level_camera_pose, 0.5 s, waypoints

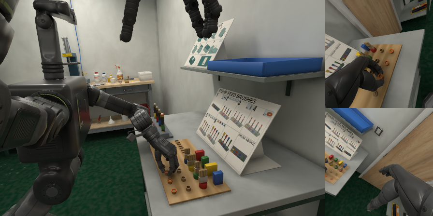R 8 -35 286, 1 100 0, 98 -1 21, 96, tips 15 -12 123, 21 106 124, 4 106 125, -13 107 122, -28 104 102. L -13 437 610, 0 100 0, -89 0 46, 12, tips 15 -34 124, 24 -61 125, 6 -61 125, -10 -40 63, -21 -39 57. Base. Camera 462, -2 28 96, 100 7 0
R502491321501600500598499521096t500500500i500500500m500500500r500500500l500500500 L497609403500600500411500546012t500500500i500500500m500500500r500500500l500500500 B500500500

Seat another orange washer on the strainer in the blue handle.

L496595416500600500410500543000t500496499i500502499
